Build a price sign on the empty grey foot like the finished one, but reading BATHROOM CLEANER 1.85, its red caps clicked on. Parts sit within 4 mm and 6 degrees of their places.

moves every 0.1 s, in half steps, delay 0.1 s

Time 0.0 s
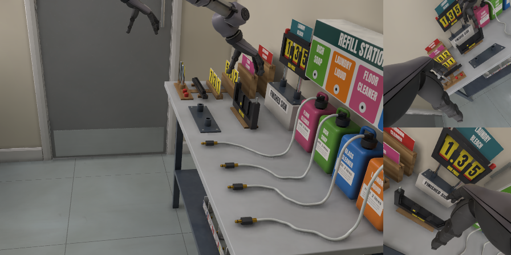C526 R560611616500600500598500519096t515488623i526605624m505606625r484606622l460602603e491518557 L456591669500600500402500481096t515512623i526395624m505394625r484394622l460398603e358510677

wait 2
Lr501511501l500502501
Lr504542494l505524507
Lr505563467l511553495
Lr504552447l512561467
Lr501524456l507540453
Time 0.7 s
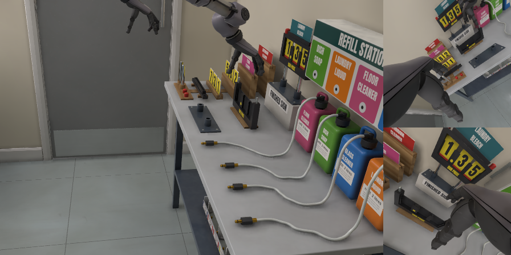C526 R560611616500600500598500519096t515488623i526605624m505606625r484606622l460602603e491518557 L456591669500600500402500481096t515512623i526395624m505394625r489449604l469438606e358510677

Lr500504478l502511465
Lr500501493l499498484
Lr500500495l500499494
B499501498
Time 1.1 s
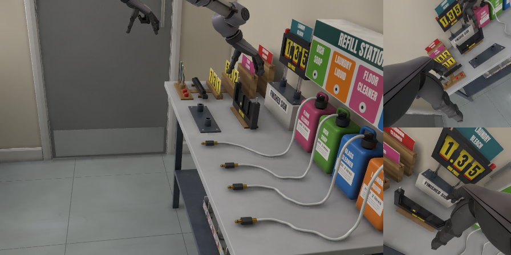C526 R560611616500600500598500519096t515488623i526605624m505606625r484606622l460602603e491518557 L456591669500600500402500481096t515512623i526395624m505394625r489461569l473462562e358510677

Lr500499498 B498504493
Ll500500499 B495507485
B493511477
B490515469
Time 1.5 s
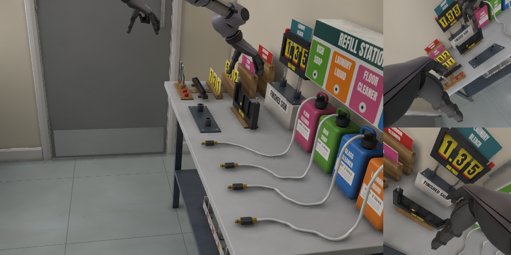C526 R560611614500600500599500516096t515488623i526605624m505606625r484606622l460602603e489518557 L457591670500600500401500484096t515512623i526395624m505394625r489460566l473463560e360510681

B488520461
B486523454
B484526448
B482529443
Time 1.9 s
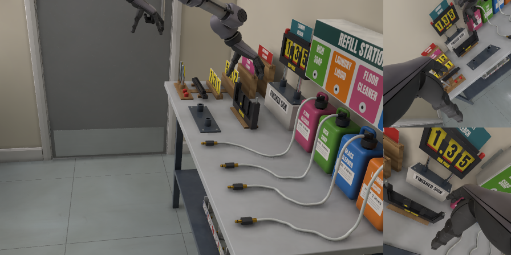C526 R558611604500600500600500505096t515488623i526605624m505606625r484606622l460602603e481518555 L463591671500600500400500495096t515512623i526395624m505394625r489460566l473462560e368510695

B480533436
B479535431
B478538425
B477540421
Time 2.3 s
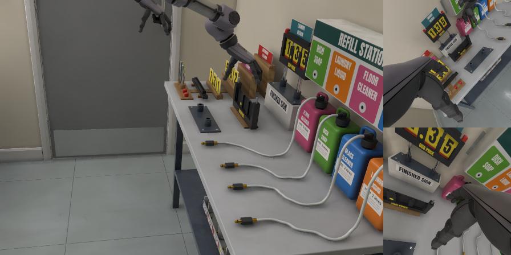C526 R553611589500600500599500486096t515488623i526605624m505606625r484606622l460602603e467518555 L471591672500600500401500514096t515512623i526395624m505394625r489460566l473462560e383510714

B477541419
B476543417
B475545413
B474546411
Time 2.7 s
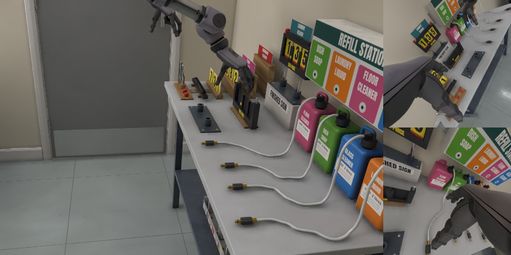C526 R542611571500600500593500463096t515488623i526605624m505606625r484606622l460602603e450518559 L483591671500600500407500537096t515512623i526395624m505394625r489460566l473462560e407510733

B474545411
B475545412
B475545413
B475545412
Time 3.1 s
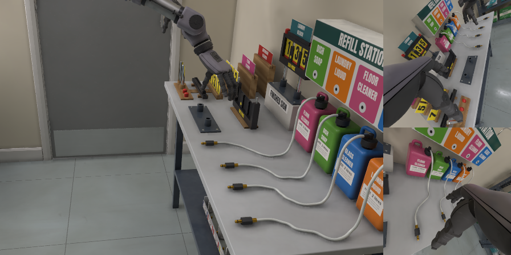C526 R527611555500600500581500441096t515488623i526605624m505606625r484606622l460602603e435518566 L494591668500600500419500559096t515512623i526395624m505394625r489460566l473462560e436510746

B475544413
B476542417
B477540422
B477538425
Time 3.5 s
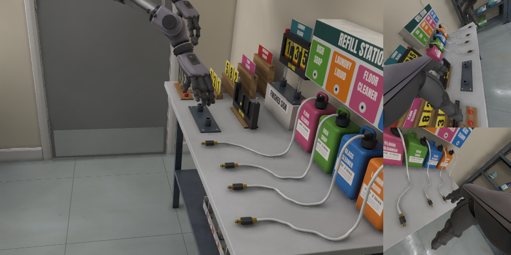C526 R508611545500600500564500423096t515488623i526605624m505606625r484606622l460602603e422518577 L504591662500600500436500577096t515512623i526395624m505394625r489460566l473462560e466510751

B479536430
B480534433
B482530440
B484526446
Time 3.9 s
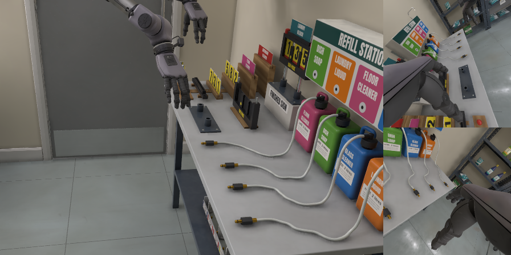C526 R492611539500600500548500412096t515488623i526605624m505606625r484606622l460602603e414518588 L511591655500600500452500588096t515512623i526395624m505394625r489460566l473462560e490510750

B485524452
B488520460
B489517467
B492513474
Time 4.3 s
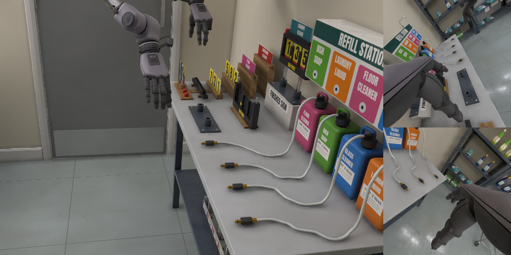C526 R481611538500600500536500407096t515488623i526605624m505606625r484606622l460602603e410518595 L514591650500600500464500593096t515512623i526395624m505394625r489460566l473462560e505510747

B494509482
B497505489
hold
hold
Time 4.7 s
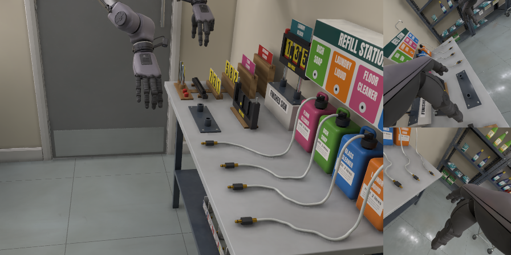C526 R476611537500600500532500405096t515488623i526605624m505606625r484606622l460602603e409518598 L515591648500600500468500595096t515512623i526395624m505394625r489460566l473462560e510510746

hold
hold
E506501
E527503
E559508
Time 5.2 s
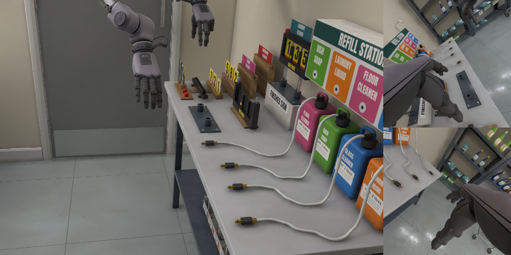C526 R476611537500600500532500405096t515488623i526605624m505606625r484606622l460602603e409518598 L515591648500600500468500595096t515512623i526395624m505394625r489460566l473462560e510510746

E594512
E623516
E640518
E641519
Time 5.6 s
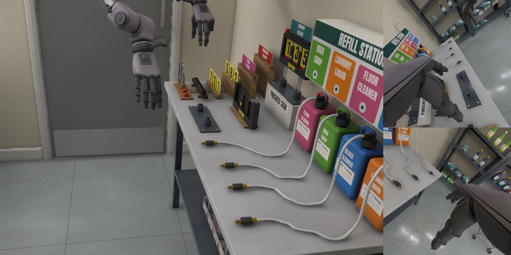C526 R476611537500600500532500405096t515488623i526605624m505606625r484606622l460602603e409518598 L515591648500600500468500595096t515512623i526395624m505394625r489460566l473462560e510510746

E628517
E601513
E564508
hold
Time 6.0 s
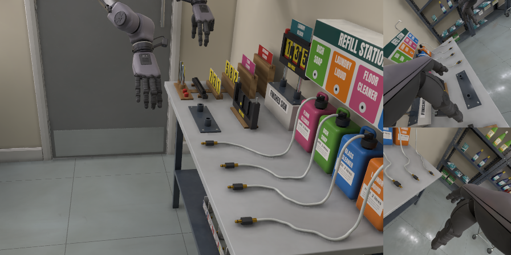C526 R476611537500600500532500405096t515488623i526605624m505606625r484606622l460602603e409518598 L515591648500600500468500595096t515512623i526395624m505394625r489460566l473462560e510510746

hold
hold
hold
hold
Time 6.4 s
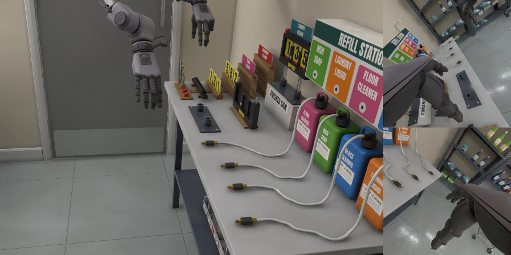C526 R476611537500600500532500405096t515488623i526605624m505606625r484606622l460602603e409518598 L515591648500600500468500595096t515512623i526395624m505394625r489460566l473462560e510510746

hold
L500500502500494500500t500499500i500501500m500501500
L498502504500486500500t500496501i500504501m500505500
L496506508500476498500t500492501i499508501m500508500
L496508510500468498500t500490501i499510501m500510500
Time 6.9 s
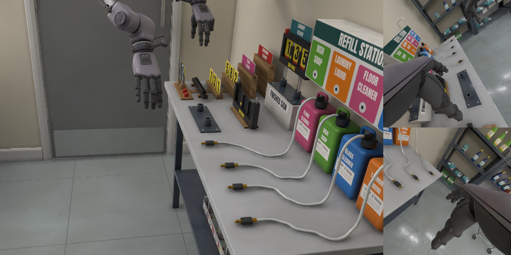C526 R477611537500600500532500405096t515488623i526605624m505606625r484606622l460602603e409518598 L515591649500600500460500591095t515508624i525399625m505398625r489460566l473462560e503515748

L496512516500464498500t500489500i499510500m500511500
L496514520500462498500t500489500i499510500m500511500
L492520528500462498500t500489500i499510500m500511500
L490522534500462498500t500489500i499511500m500511500
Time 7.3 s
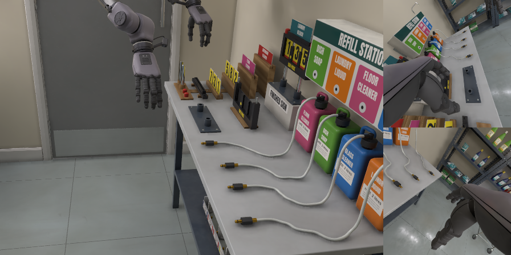C526 R476611537500600500532500405096t515488623i526605624m505606625r484606622l460602603e409518598 L514594652501600500437501578067t515495624i524412626m505412625r489460566l473462560e484525750

L490528542500462498500t500489500i499510500m500511500
L488532546500462498500t500489500i499510500m500511500
L486536554500462498500t500490500i499510500m500511500
L484538560500462498500t500490500i499506500m500507500
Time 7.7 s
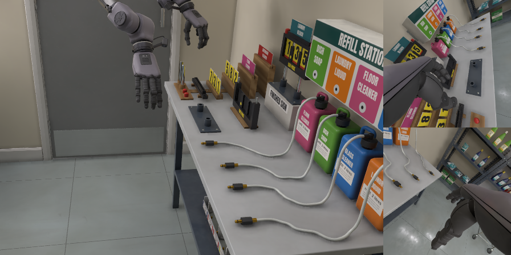C526 R476611537500600500532500405096t515488623i526605624m505606625r484606622l460602603e409518598 L511600662502600501419502558041t515481624i523425626m505426625r489460566l473462560e467528750

L482542570500462498500t500496500i499506500m500505500
L480546574500464498500t500497500i500504500m500504500
L478550582500462498500t500501500i500502500m500501500
L478550586500462498500t500490498i500506498m500505498r500500499l500500499
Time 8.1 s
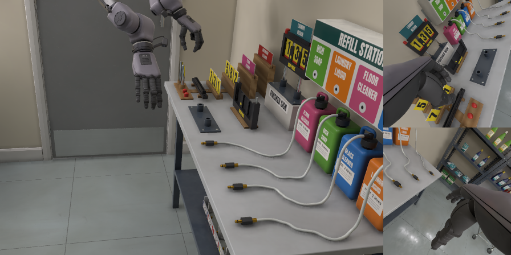C526 R476611537500600500532500405096t515488623i526605624m505606625r484606622l460602603e409518598 L507609677504600501406503535030t515477624i522431626m505431625r489460566l473462560e456525753

L478552592500462498500t500499500i500501500m500501500r500499500l500500501
L480552592500462498500t500498500i500502500m500501500r500499500l500500501
L480552596500462500500t500503501i500498501m500499501r500500501l500500501
L482552596500462500500i500499500
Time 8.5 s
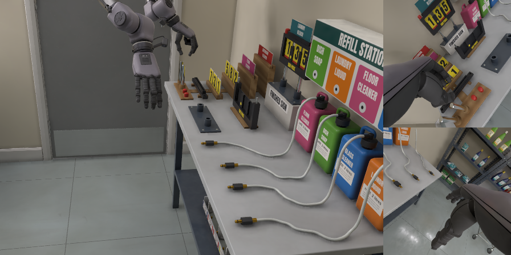C526 R476611537500600500532500405096t515488623i526605624m505606625r484606622l460602603e409518598 L503620696504600502400504508026t515474624i522433625m505433625r489459566l473462560e450522754

L486546590500464498500l500500499
L490540580500466498500
L494530560500474498500
L498518538500482500500
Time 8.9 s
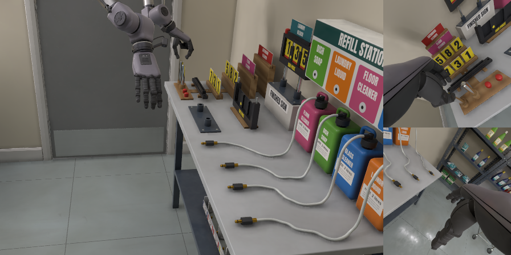C526 R476611537500600500532500405096t515488623i526605624m505606625r484606622l460602603e409518598 L500628712505600503401505486027t515475624i522432625m505432625r489460567l473462559e449521755

L500508518
L500502508
hold
hold
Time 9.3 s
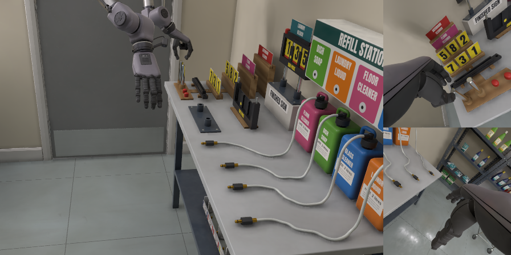C526 R476611537500600500532500405096t515488623i526605624m505606625r484606622l460602603e409518598 L500629715505600503402505482027t515475624i522432625m505432625r489460567l473462559e449521755

L500514498
L500530498
L498550498
L498562500
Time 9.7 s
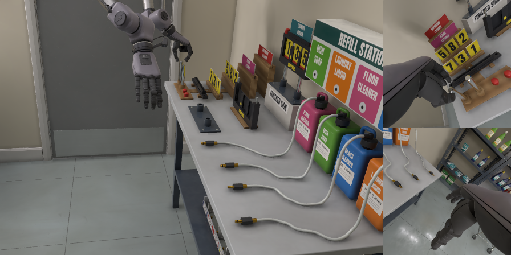C526 R476611537500600500532500405096t515488623i526605624m505606625r484606622l460602603e409518598 L500635715505600503402505482027t515475624i522432625m505432625r489460567l473462559e450525752

L500568502500498500500
L500564502t500498500i500502500m500502500
L500550500t500495500i500505500m500505500
L498534500t500495500m500505500
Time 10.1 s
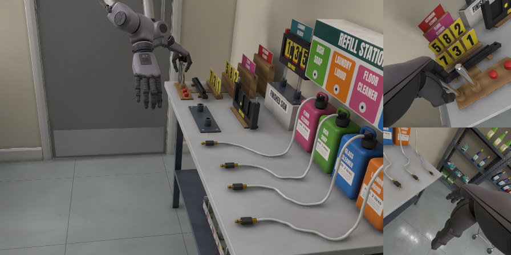C526 R476611537500600500532500405096t515488623i526605624m505606625r484606622l460602603e409518598 L500647715505600503402505481024t515473624i522434625m505434625r489460567l473462559e451533745

Lt500495500i499505500m500505500
L500506500t500496500i499505500m500505500
L500500500t500496500i499505500m500505500
Lt500495500i499506500m500505500
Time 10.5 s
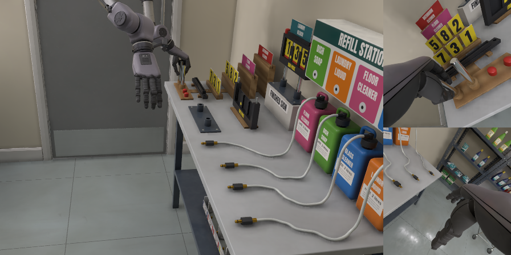C526 R476611537500600500532500405096t515488623i526605624m505606625r484606622l460602603e409518598 L500650715505600503402505481012t515467625i522440626m505441625r489460567l473462559e452534744

Lt500499500i499506500m500505500
Lt500496499i500502499m500502499r500500499
Lt501490497i500503498m500503498r500500498l500500499
Lt502484495i500505498m500504497r500500497l500500497
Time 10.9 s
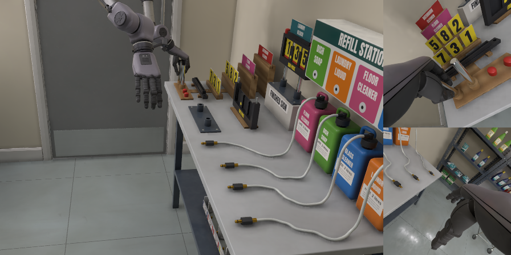C526 R476611537500600500532500405096t515488623i526605624m505606625r484606622l460602603e409518598 L500650715505600503402505481010t515467625i521442626m505443625r489460566l473462559e452534744

L500496500t502484495i499507498m500506497r500500497
L500480500t501485495i499508497m500507497r500500497
L500462500i499509497m500508497r500500497l500500498
L502448502r500500497l500500498
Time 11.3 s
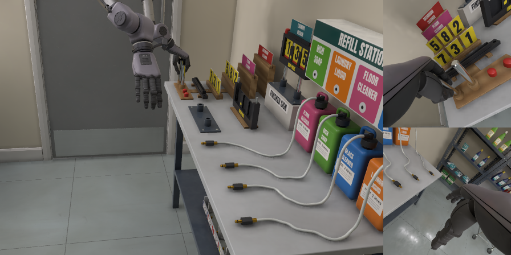C526 R476611537500600500532500405096t515488623i526605624m505606625r484606622l460602603e409518598 L500646715504600503402505481008t515465624i521442626m505442625r489460562l473462556e451532746

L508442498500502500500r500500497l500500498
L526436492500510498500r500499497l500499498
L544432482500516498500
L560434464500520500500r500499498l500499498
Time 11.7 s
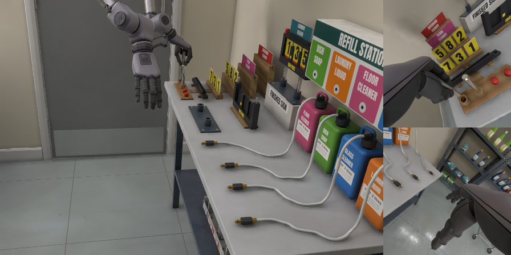C526 R476611537500600500532500405096t515488623i526605624m505606625r484606622l460602603e409518598 L505633713505600503401506487008t515465624i521442626m505443626r488459558l473462553e453524753

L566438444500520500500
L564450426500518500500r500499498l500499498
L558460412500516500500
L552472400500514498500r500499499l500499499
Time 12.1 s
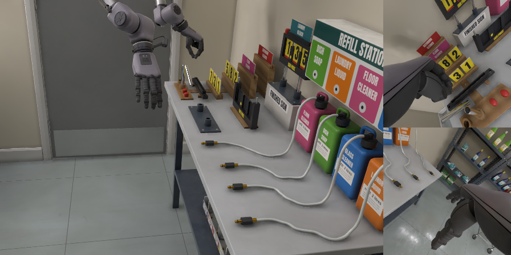C526 R476611537500600500532500405096t515488623i526605624m505606625r484606622l460602603e409518598 L517622700505600502400505500000t515457622i521447624m505449623r488458556l472461551e466522755

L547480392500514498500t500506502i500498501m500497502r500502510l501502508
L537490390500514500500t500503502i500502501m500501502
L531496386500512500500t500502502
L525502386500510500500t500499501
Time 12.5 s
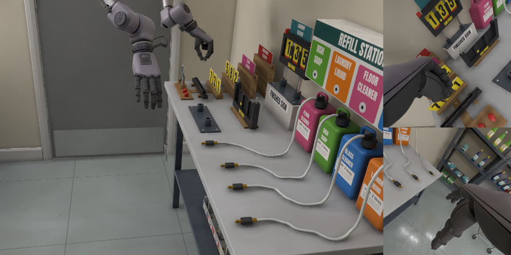C526 R477611537500600500532500405096t515488623i526605624m505606625r484606622l460602603e409518598 L526620677505600502401505509000t515461624i521448625m505449625r489460566l473463559e471534745

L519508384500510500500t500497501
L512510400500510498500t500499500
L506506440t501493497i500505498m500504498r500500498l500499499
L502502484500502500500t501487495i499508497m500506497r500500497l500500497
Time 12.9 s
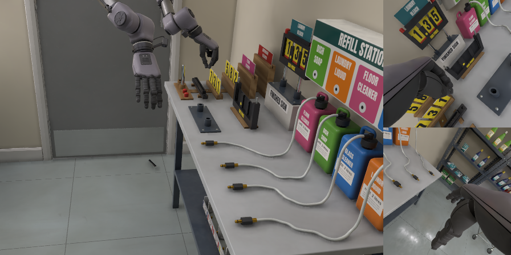C526 R476611537500600500532500405096t515488623i526605624m505606625r484606622l460602603e409518598 L529621657506600502401506515000t515459624i521448625m505450625r489460566l473463559e469546730

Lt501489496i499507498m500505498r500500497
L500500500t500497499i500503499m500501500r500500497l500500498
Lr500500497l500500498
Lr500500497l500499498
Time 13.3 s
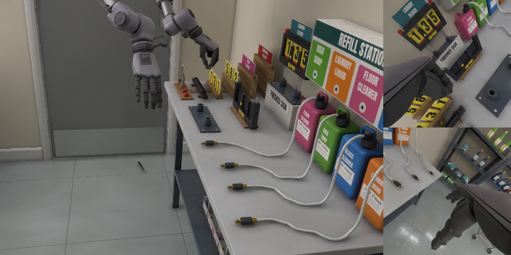C526 R476611537500600500532500405096t515488623i526605624m505606625r484606622l460602603e409518598 L529621657506600502401505516000t515459624i521449625m505451625r489460562l473462556e469545730

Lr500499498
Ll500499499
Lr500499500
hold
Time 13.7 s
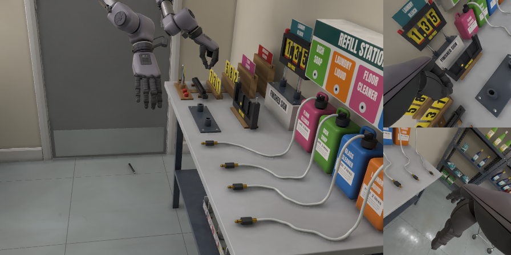C526 R476611537500600500532500405096t515488623i526605624m505606625r484606622l460602603e409518598 L529621658506600502401505516000t515459624i521449625m505451625r488459560l473461554e469545730

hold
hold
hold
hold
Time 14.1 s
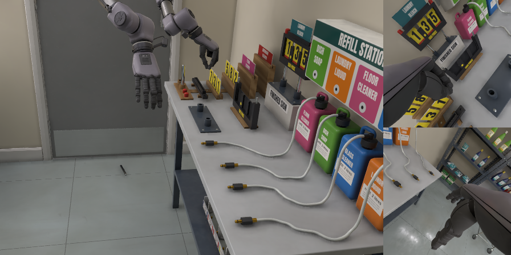C526 R476611537500600500532500405096t515488623i526605624m505606625r484606622l460602603e409518598 L529621658506600502401505516000t515459624i521449625m505451625r488459560l473461554e469545730

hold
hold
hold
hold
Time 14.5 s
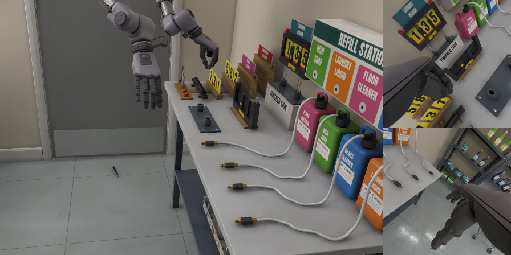C526 R476611537500600500532500405096t515488623i526605624m505606625r484606622l460602603e409518598 L529621658506600502401505516000t515459624i521449625m505451625r488459560l473461554e469545730

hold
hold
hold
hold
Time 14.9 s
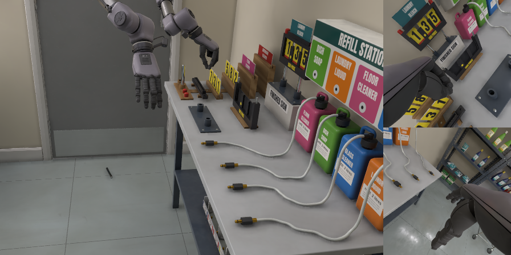C526 R476611537500600500532500405096t515488623i526605624m505606625r484606622l460602603e409518598 L529621658506600502401505516000t515459624i521449625m505451625r488459560l473461554e469545730

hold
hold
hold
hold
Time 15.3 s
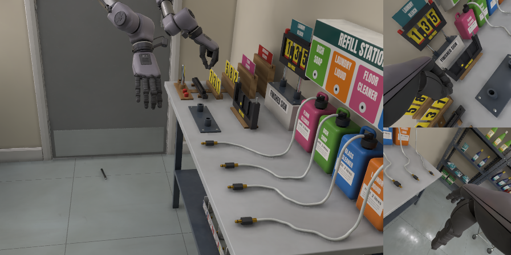C526 R476611537500600500532500405096t515488623i526605624m505606625r484606622l460602603e409518598 L529621658506600502401505516000t515459624i521449625m505451625r488459560l473461554e469545730

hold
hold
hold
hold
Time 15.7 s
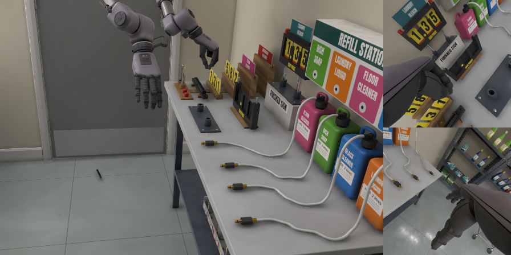C526 R476611537500600500532500405096t515488623i526605624m505606625r484606622l460602603e409518598 L529621658506600502401505515000t515459624i521449625m505451625r488459560l473461554e469545730

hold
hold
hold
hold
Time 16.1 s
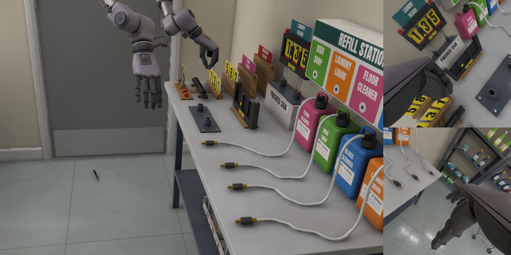C526 R476611537500600500532500405096t515488623i526605624m505606625r484606622l460602603e409518598 L529621658506600502401505516000t515459624i521449625m505451625r488459560l473461554e469545730

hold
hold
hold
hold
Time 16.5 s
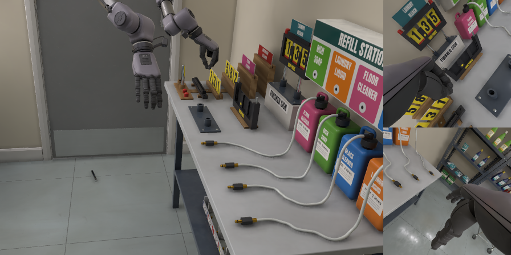C526 R476611537500600500532500405096t515488623i526605624m505606625r484606622l460602603e409518598 L529621658506600502401505515000t515459624i521449625m505451625r488459560l473461554e469545730

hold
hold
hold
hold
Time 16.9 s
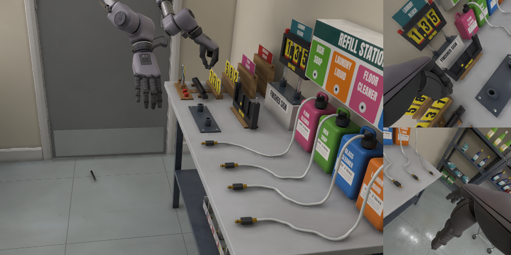C526 R476611537500600500532500405096t515488623i526605624m505606625r484606622l460602603e409518598 L529621658506600502401505516000t515459624i521449625m505451625r488459560l473461554e469545730

L490502518500498500500m500500499
L480504538500494500500t501500500i500499500m500496500r500500501l500500501
L464504566500490500500t500508501i501490501m500488501r500501504l500501503
L454502582500488500500t500514500i501485501m500483501r500501505l500501505
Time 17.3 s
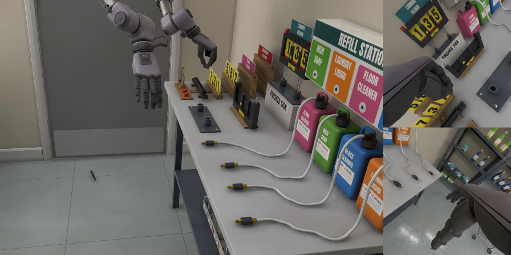C526 R476611537500600500532500405096t515488623i526605624m505606625r484606622l460602603e409518598 L525622664506600502401505512000t515461624i521447626m505447625r489459561l473462555e466543735

L446502596500486500500t500514500i501485500m500485500r500501505
L442502600500484500500t500509500
L444502598500484500500m500497500
L444504600500484500500
